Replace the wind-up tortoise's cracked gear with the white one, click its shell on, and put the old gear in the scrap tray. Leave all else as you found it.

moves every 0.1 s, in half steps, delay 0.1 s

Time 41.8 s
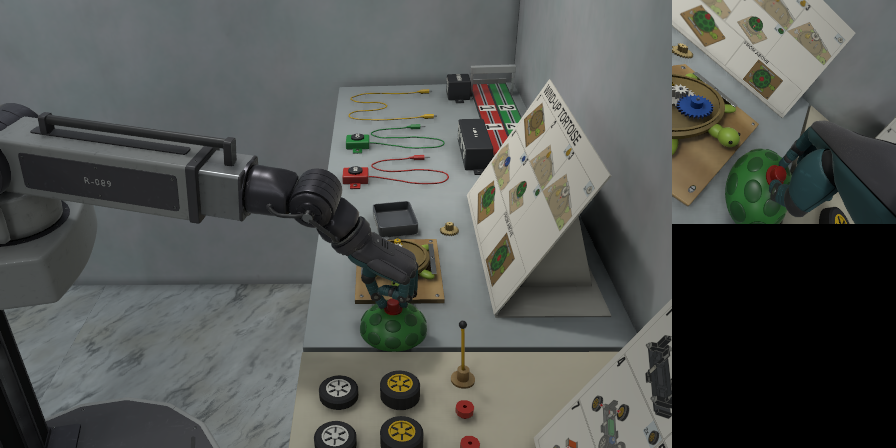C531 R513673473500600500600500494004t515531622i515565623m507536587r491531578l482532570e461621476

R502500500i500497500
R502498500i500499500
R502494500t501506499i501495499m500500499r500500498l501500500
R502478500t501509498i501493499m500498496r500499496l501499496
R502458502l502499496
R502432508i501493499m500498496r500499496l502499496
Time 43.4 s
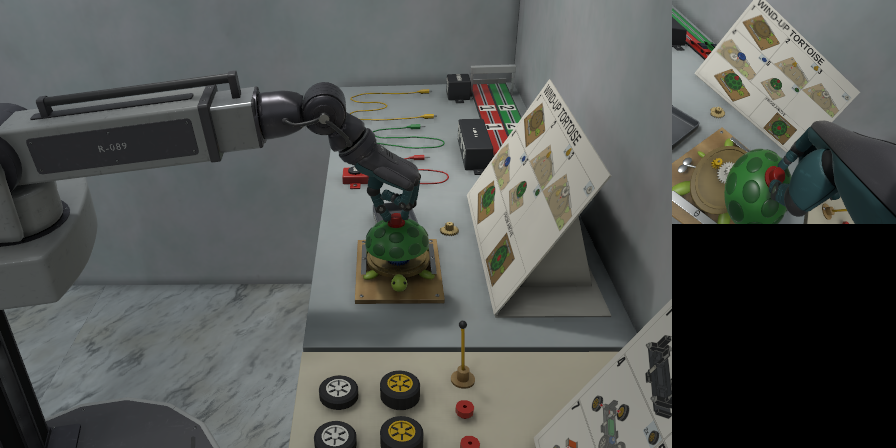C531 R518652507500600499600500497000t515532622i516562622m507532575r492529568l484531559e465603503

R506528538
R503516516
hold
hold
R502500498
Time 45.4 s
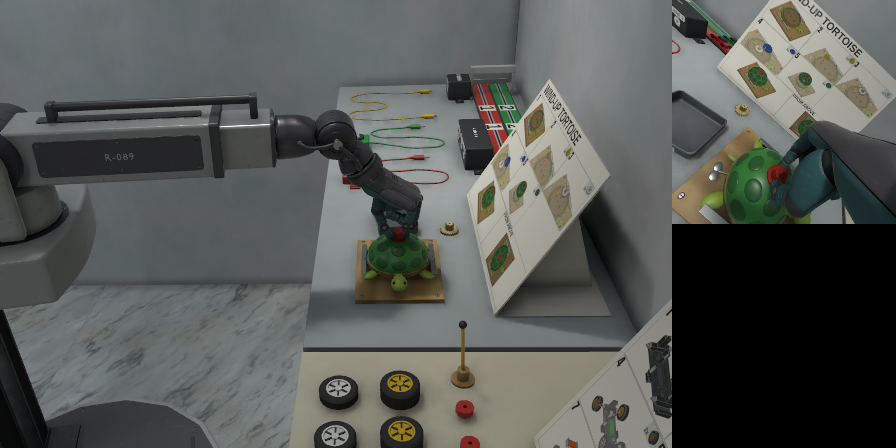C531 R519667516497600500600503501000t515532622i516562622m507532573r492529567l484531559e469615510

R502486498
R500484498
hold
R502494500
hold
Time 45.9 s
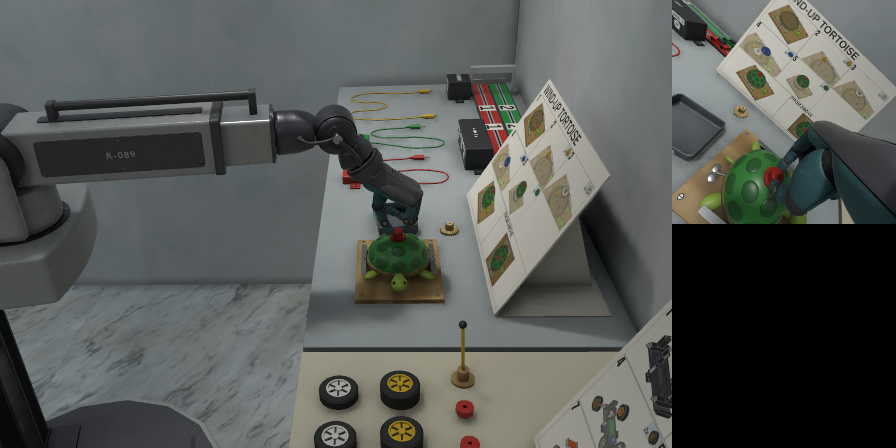C531 R519665516497600500600503501000t515532622i516562622m507532573r492529567l484531559e468613509

hold
R502504500t500505498i500497499l500501500
R502506500t500501500i500501500r500500499l500501500
Rt500498501i500502501r500500501l500500501
Rt500497501i500502501r500500501l500499501
Ri500503500
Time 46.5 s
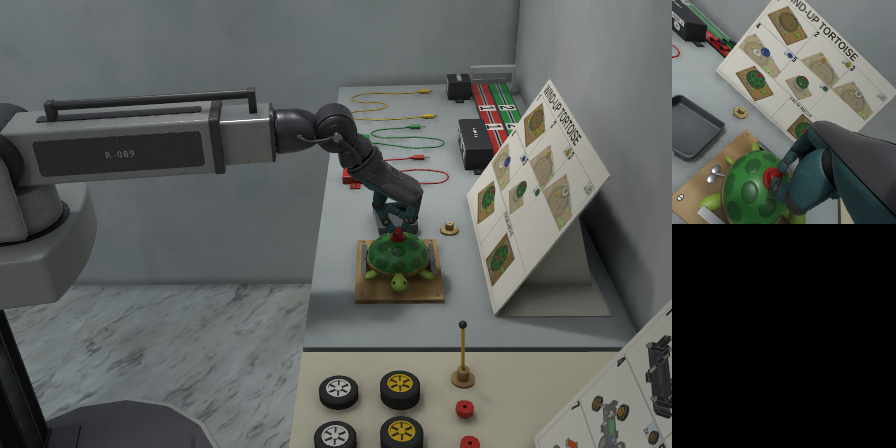C531 R519664516497600500600503501000t515535621i516559621m507532573r492529567l483531559e468613510

R502500500t500496500r500500499
R502484500t500494500i499505500
R507470505t500490500i499510500m500501504r500500503l500500502
R526478527500502500500i499510500m500502508r499502505l500500505
R547494550500504500500t500501500i499501500m500501506r499502505l500501508
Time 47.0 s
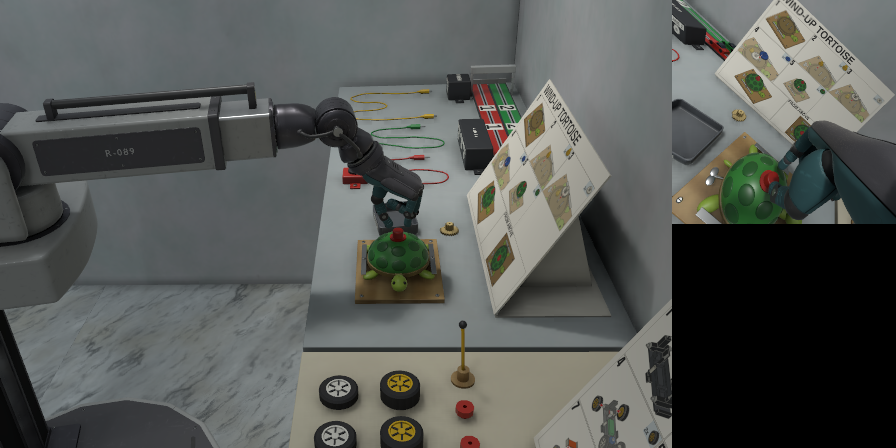C531 R520661517497600500600503501006t515528622i516565623m507532573r492529568l483530559e469610510

R558512562500504498500t500501500i500501500m500501503r499502506
R560524565499504496500m500501503
R563530567499504496500i500501500l500501503
R560530565500504498500m500501503r500500502
R557530560502504498500i500499500m499501503r500500501l500501502
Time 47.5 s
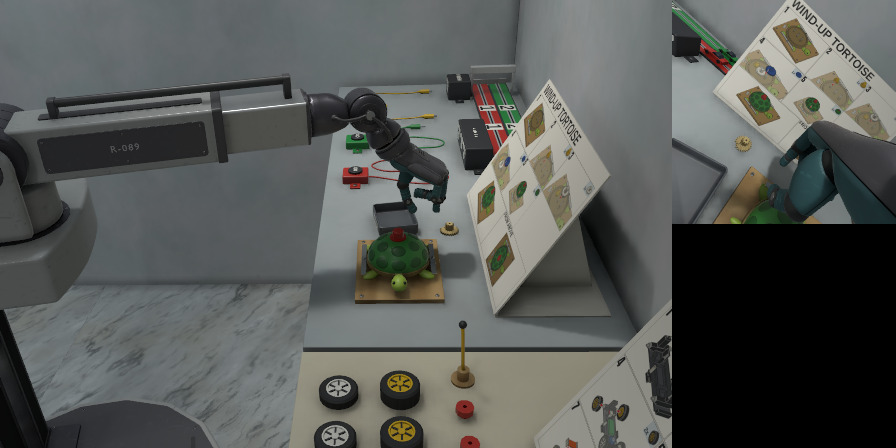C531 R535664533499600500600501497011t515526622i515570623m507535581r491531577l483531567e483613525

R552530555502504498500m499501503l500501502
R537532539m500501503l500501502
R521528522m500501503
R510516508
R504506501500500498500
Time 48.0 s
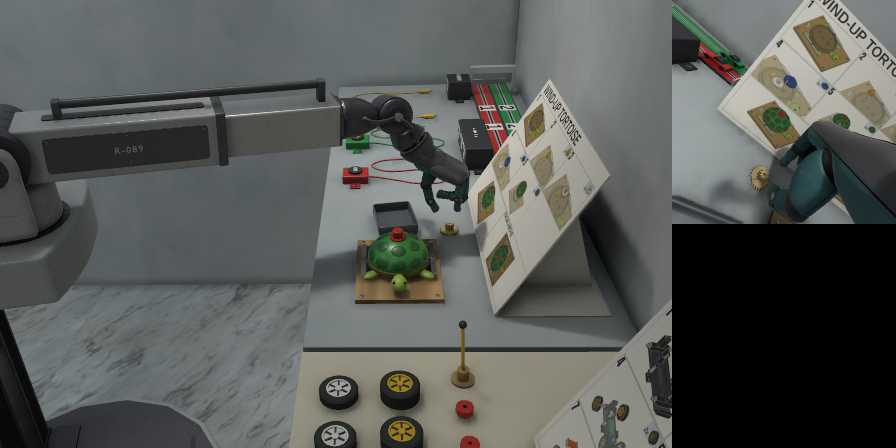C531 R546673546499600500600501495011t515526622i515569623m506536586r491531578l482532569e494620537

Rl500500501
R500500498
hold
hold
R504522501
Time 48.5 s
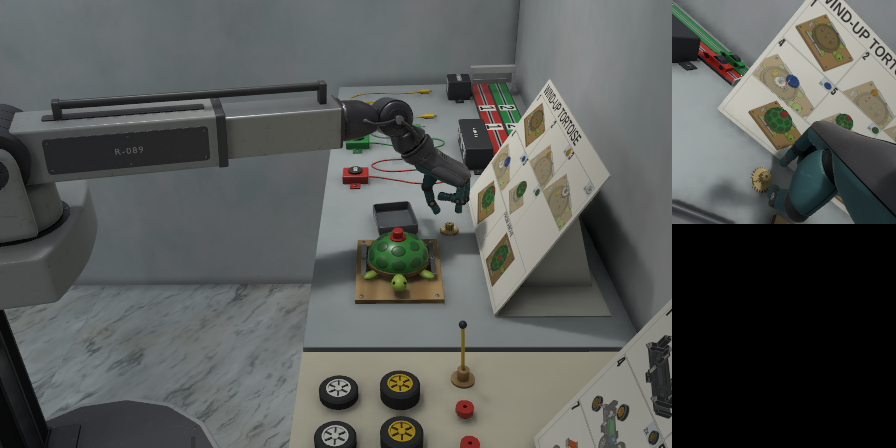C531 R546673546500600499600500495011t515526622i515569623m506536587r491531578l482532570e494621537

R507542505500498500500t500501500i500497499
R505546505t500504500i500494499
R502538502502498500500i500496499
R502520500t500504500i500498500
Rt500504500i500496500
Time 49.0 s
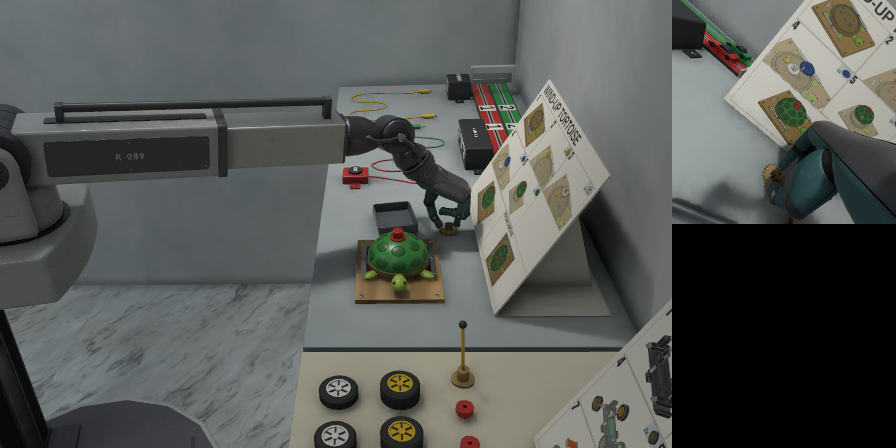C531 R547683547500600500600500496006t515529622i516564622m506536587r491531578l482532570e495629538

R500500498t500504500
Rt500504500i500499500
Rt500501500i500499500
Rt501505498i501494499m500499497r500499497l501500499
Rm500498496r500499496l501499496
R502498500t501506498i501493498m500498496r500499496
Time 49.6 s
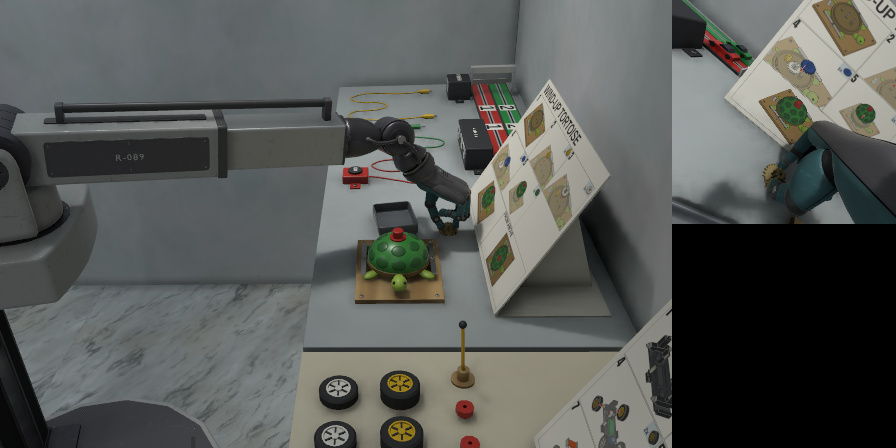C531 R547683547501600500600499496001t515533622i516561622m506536586r491531578l482532570e495629537

R500492500m500498496r500499496l501499496
R494474501t501507499i501495499m501498496r500499496l501500496
R484456503m501499496r500499496l501500497
R454450516m500499496r500499496l501500498
R424456526
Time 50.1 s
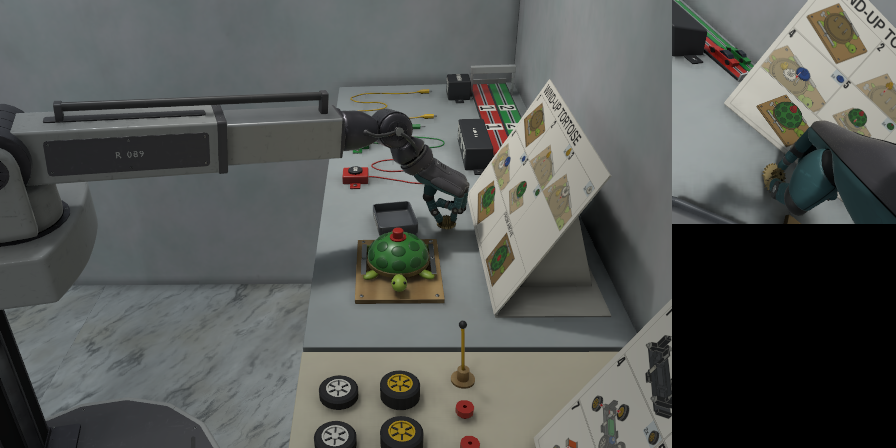C531 R545678548501600500600499496000t515534622i516561622m507533580r491530572l483531563e494625538

R405470534t500506498m500500497r500500497
R403488534
R426506526r500500497
R452516516
R479514508t501506498m500500501r500500498l500500501
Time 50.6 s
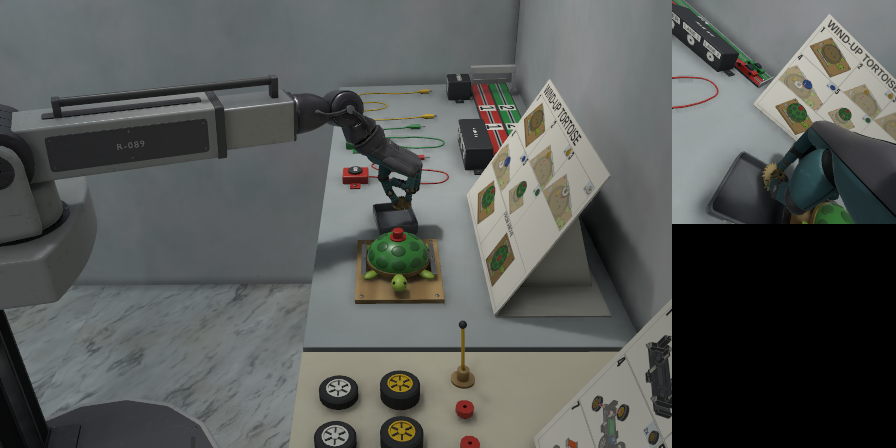C531 R522672556501600500600499496000t515533622i516560622m507533576r492529570l483531561e470620544

R495506503
hold
hold
R505522497t501507498
R510544498m500500499r500500498
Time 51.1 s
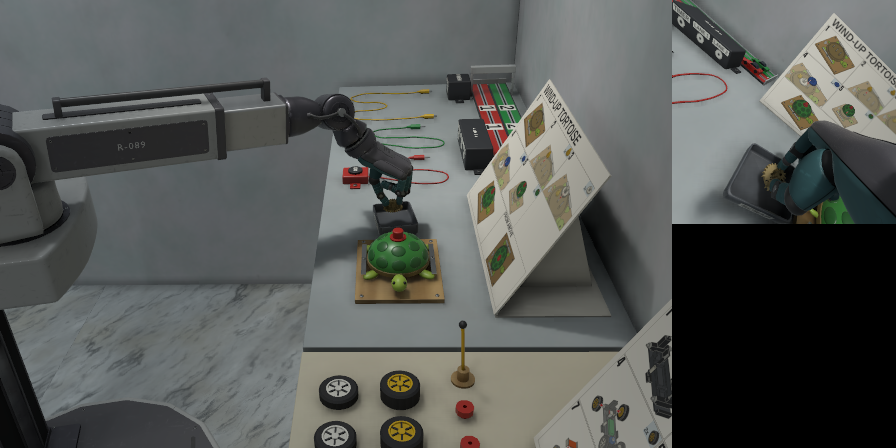C531 R520673557501600500600499496000t515533622i516560622m507533577r492529569l483531561e469621544

R508544498l501500500
R504530497t501505498i500496499
R502514498t500502500i500499500m500500501r500500499l500500501
Rt500499500i500501500m500500501r500500501l500500501
R500498500
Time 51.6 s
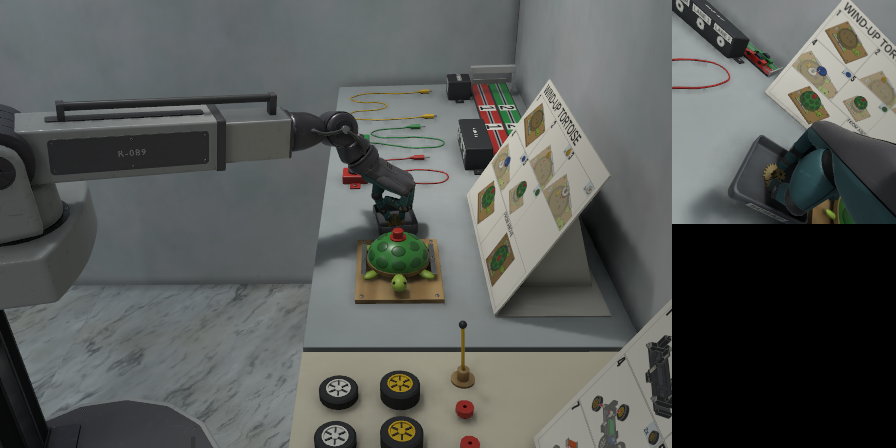C531 R521682557500600500600500496000t515533622i516561622m507533576r492529569l483531561e470628544

Rt500499500i500501500
R502498498t500499500i500501500
Rt500497500i500503501r500500499
Rt500494500i499507501m500501503r500500502l500500502
Rt500493500i499508501m500502506r500501503
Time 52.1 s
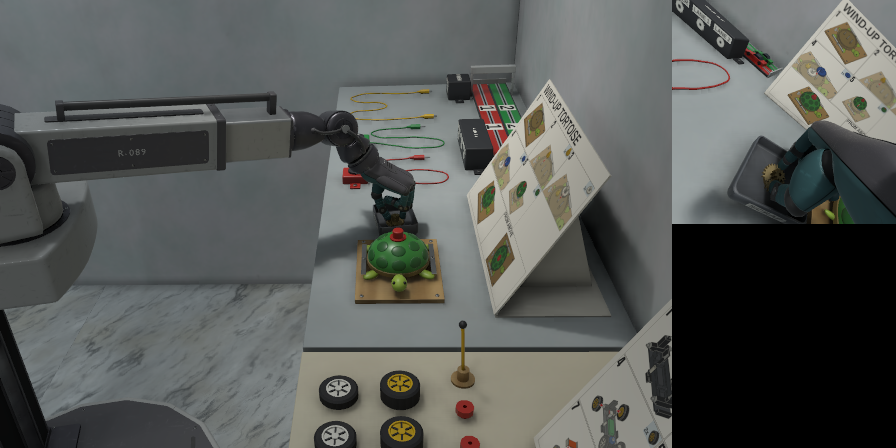C531 R521682556500600500600500496002t515531622i516563622m507533577r492529570l483531562e470628544

Rm499502507r499502505l500500502
R502498500t500498500m499502506r499502504l500501502
R500482500m500501504r499501504l500502507
R500458498t501502500i500499500r500500503
R494432499t501498500i500502500m500501501l500500504
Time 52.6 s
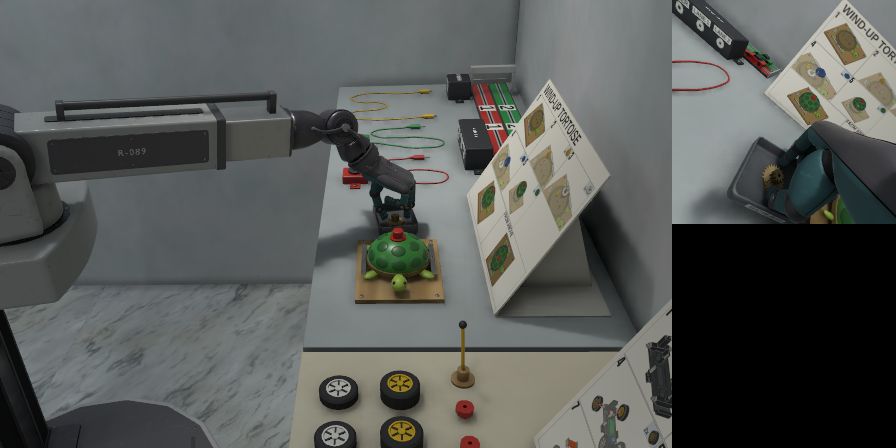C531 R521680557501600500600499496014t515524622i515571623m506536585r491531576l482531566e470626544

R485414499t501494500i500506500m500501501l500501502
R467414501t500493500i500507500
R451424500
R451444500l500500501
R461464500
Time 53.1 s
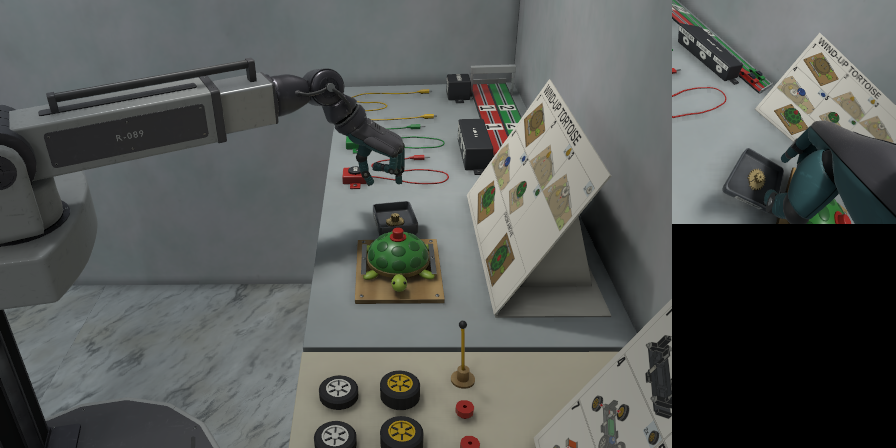C531 R514659557501600500600499496023t515519622i515577623m506537587r491531578l482532570e463609544

R480482500
R494494499
hold
hold
hold
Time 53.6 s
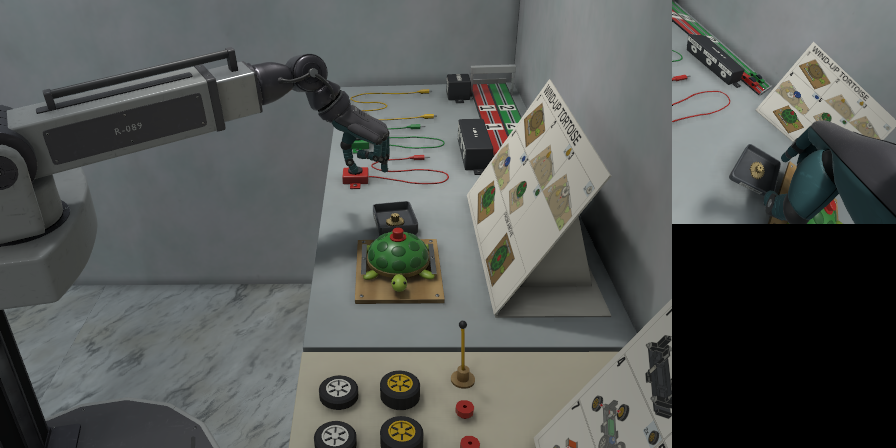C531 R508654557501600500600499496024t515518622i515577623m506537587r491531578l482532570e458605544

hold
hold
hold
hold
hold
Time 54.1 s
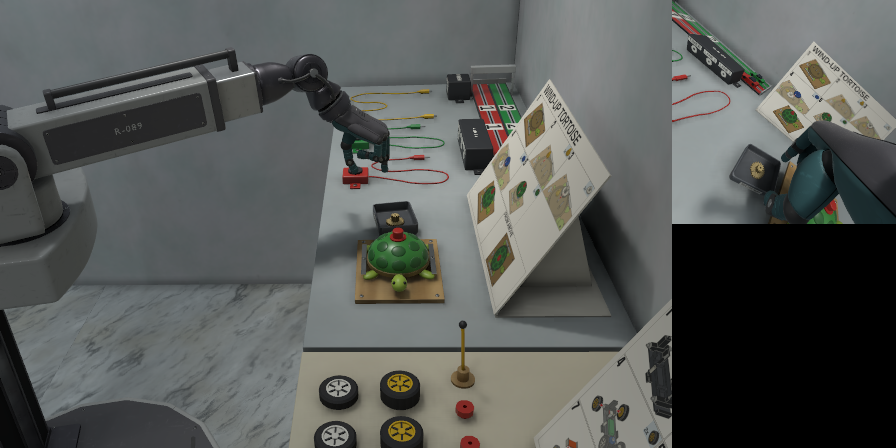C531 R508654557500600500600500496024t515518622i515577623m506537587r491531578l482532570e458605544

done
